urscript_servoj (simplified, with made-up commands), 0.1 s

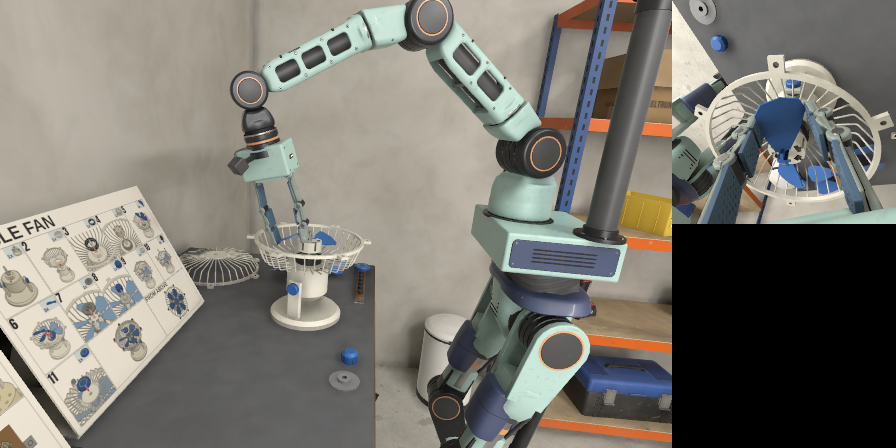R joints -17 46 3 75 -4 77 -61, 524 155 210, -27 -13 -95, 95 -17 -25, 50. Torso joints 427. Base. Camera 369 941 449, 7 -96 -26, -99 -10 7
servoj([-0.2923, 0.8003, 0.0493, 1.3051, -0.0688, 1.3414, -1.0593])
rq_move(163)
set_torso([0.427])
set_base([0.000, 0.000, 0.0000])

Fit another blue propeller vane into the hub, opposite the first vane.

servoj([-0.2895, 0.8064, 0.0513, 1.3185, -0.0652, 1.3191, -1.0574])
rq_move(181)
